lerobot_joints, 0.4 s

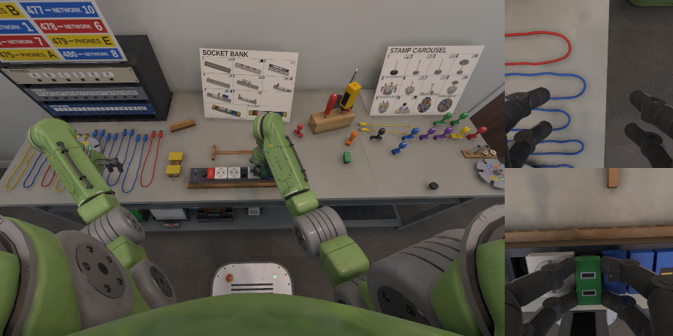R joints -19 -6 55 53 136 126 -115, 497 -53 74, 0 1 -100, -1 -100 -1, 18, tips 18 -18 145, 18 16 145, -18 17 146, -18 -17 146. L joints 40 -2 60 48 50 -134 8, 435 493 125, 0 0 -100, -100 3 0, 74, tips 18 45 146, 18 -45 147, -18 -45 147, -18 45 147. Torso joints 748. Base. Camera 99 0 797, 49 -1 -87, -2 -100 0
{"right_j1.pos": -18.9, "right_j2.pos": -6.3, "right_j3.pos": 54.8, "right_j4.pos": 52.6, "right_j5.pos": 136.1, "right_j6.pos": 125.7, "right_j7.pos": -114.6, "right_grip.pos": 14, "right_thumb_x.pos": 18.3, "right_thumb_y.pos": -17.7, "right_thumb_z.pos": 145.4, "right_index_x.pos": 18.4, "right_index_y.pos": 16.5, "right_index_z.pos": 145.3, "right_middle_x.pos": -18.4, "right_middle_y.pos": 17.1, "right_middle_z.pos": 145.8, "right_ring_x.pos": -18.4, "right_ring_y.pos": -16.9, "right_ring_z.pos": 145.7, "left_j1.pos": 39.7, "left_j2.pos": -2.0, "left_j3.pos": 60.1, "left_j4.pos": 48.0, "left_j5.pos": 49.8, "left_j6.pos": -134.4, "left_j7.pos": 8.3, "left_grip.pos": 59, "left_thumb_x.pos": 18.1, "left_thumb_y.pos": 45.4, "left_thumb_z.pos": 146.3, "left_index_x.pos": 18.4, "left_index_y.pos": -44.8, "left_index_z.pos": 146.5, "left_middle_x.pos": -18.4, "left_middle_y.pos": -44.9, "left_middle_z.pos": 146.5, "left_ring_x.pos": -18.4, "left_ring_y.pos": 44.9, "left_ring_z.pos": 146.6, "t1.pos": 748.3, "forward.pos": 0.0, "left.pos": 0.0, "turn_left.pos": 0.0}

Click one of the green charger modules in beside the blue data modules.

{"right_j1.pos": -18.9, "right_j2.pos": -6.2, "right_j3.pos": 54.3, "right_j4.pos": 52.7, "right_j5.pos": 136.4, "right_j6.pos": 125.1, "right_j7.pos": -114.3, "right_grip.pos": 3, "right_thumb_x.pos": 18.3, "right_thumb_y.pos": -14.1, "right_thumb_z.pos": 144.0, "right_index_x.pos": 18.4, "right_index_y.pos": 10.6, "right_index_z.pos": 143.5, "right_middle_x.pos": -18.4, "right_middle_y.pos": 10.1, "right_middle_z.pos": 143.3, "right_ring_x.pos": -18.4, "right_ring_y.pos": -9.9, "right_ring_z.pos": 143.2, "left_j1.pos": 39.8, "left_j2.pos": -2.0, "left_j3.pos": 60.1, "left_j4.pos": 48.0, "left_j5.pos": 49.8, "left_j6.pos": -134.4, "left_j7.pos": 8.2, "left_grip.pos": 59, "left_thumb_x.pos": 18.0, "left_thumb_y.pos": 44.7, "left_thumb_z.pos": 146.5, "left_index_x.pos": 18.4, "left_index_y.pos": -44.0, "left_index_z.pos": 146.3, "left_middle_x.pos": -18.4, "left_middle_y.pos": -45.3, "left_middle_z.pos": 146.5, "left_ring_x.pos": -18.4, "left_ring_y.pos": 45.3, "left_ring_z.pos": 146.6, "t1.pos": 748.3, "forward.pos": -0.1, "left.pos": 0.0, "turn_left.pos": 0.0}
